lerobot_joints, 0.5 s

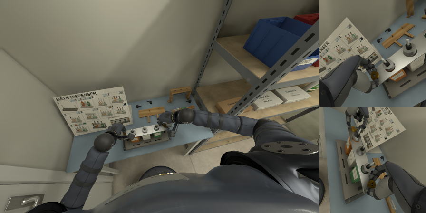R joints 27 50 -64 121 31 -53 23, 396 -115 138, 0 -1 -100, 71 70 -1, 26, tips 16 25 125, 24 65 125, 6 66 125, -10 40 66, -21 39 59. L joints -7 23 -27 126 -2 -76 32, 398 145 137, 0 0 -100, -100 8 0, 21, tips 16 -29 124, 24 -66 125, 6 -64 124, -9 -40 64, -21 -40 57. Torso joints 923. Base. Camera 119 -19 764, 56 -13 -82, -23 -97 0
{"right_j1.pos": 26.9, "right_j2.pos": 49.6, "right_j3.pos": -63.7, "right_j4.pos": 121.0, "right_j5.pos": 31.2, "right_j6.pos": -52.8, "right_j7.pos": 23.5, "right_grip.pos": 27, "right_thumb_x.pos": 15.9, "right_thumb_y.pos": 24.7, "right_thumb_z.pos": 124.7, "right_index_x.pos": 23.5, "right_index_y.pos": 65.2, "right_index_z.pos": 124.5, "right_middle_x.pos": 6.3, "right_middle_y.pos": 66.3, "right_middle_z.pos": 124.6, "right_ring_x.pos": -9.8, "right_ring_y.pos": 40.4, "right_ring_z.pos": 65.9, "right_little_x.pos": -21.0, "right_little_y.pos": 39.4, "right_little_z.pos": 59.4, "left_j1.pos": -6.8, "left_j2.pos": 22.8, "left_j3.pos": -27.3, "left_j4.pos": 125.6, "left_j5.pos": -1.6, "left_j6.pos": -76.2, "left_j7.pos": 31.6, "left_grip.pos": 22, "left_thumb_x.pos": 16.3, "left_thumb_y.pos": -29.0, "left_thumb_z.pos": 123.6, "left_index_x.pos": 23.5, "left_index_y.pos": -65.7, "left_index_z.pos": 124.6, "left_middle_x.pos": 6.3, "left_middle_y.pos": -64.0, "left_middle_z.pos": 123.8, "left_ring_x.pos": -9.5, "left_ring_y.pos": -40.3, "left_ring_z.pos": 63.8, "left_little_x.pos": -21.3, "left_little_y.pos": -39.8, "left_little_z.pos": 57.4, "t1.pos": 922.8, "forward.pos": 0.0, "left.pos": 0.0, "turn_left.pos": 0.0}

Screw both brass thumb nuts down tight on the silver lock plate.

{"right_j1.pos": 13.0, "right_j2.pos": 32.5, "right_j3.pos": -55.3, "right_j4.pos": 124.1, "right_j5.pos": -4.6, "right_j6.pos": -87.1, "right_j7.pos": 65.5, "right_grip.pos": 4, "right_thumb_x.pos": 15.9, "right_thumb_y.pos": 40.9, "right_thumb_z.pos": 120.4, "right_index_x.pos": 22.6, "right_index_y.pos": 59.0, "right_index_z.pos": 123.7, "right_middle_x.pos": 6.3, "right_middle_y.pos": 59.2, "right_middle_z.pos": 122.8, "right_ring_x.pos": -9.7, "right_ring_y.pos": 40.3, "right_ring_z.pos": 60.6, "right_little_x.pos": -20.2, "right_little_y.pos": 40.5, "right_little_z.pos": 55.1, "left_j1.pos": 5.2, "left_j2.pos": 43.0, "left_j3.pos": -33.4, "left_j4.pos": 119.9, "left_j5.pos": 41.8, "left_j6.pos": -59.0, "left_j7.pos": -5.3, "left_grip.pos": 5, "left_thumb_x.pos": 14.2, "left_thumb_y.pos": -41.5, "left_thumb_z.pos": 120.7, "left_index_x.pos": 23.2, "left_index_y.pos": -60.3, "left_index_z.pos": 123.6, "left_middle_x.pos": 6.3, "left_middle_y.pos": -60.0, "left_middle_z.pos": 122.8, "left_ring_x.pos": -10.4, "left_ring_y.pos": -40.2, "left_ring_z.pos": 58.3, "left_little_x.pos": -20.7, "left_little_y.pos": -40.0, "left_little_z.pos": 53.6, "t1.pos": 921.9, "forward.pos": 0.1, "left.pos": -0.1, "turn_left.pos": 0.0}
